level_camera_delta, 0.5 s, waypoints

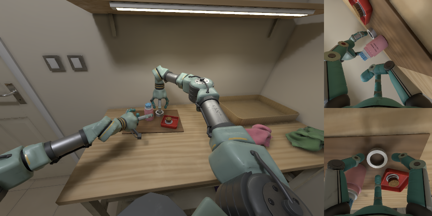R -14 396 640, 0 100 0, 87 0 -49, 71, tips 0 -44 146, 38 22 147, -38 22 147. L -119 373 494, 39 42 82, -18 91 -38, 92, tips 0 -28 101, 58 -33 147, -58 -33 147. Base. Head -39 31. Camera 454, 0 52 85, 100 0 0

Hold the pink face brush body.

R498532500t500500500i500500500m500500500 L500500500500500500501t500501497i500500500m499499500 B500500500
